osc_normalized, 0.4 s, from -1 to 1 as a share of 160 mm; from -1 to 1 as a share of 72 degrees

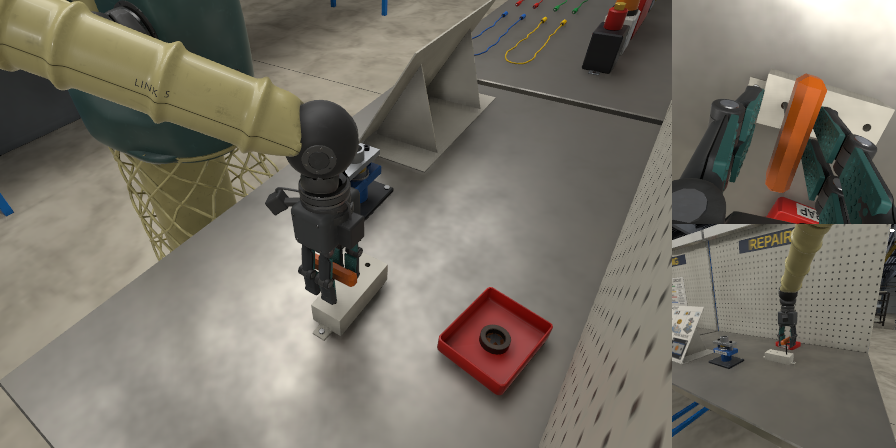R 740 -344 965, 0 0 -100, 4 100 0, 44. Base. Camera 1014 -677 1458, -46 58 -67, 82 57 -6

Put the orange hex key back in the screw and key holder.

[-0.091, -0.002, 0.324, 0.002, -0.001, 0.000, -0.36, 0.000, 0.000, 0.000]
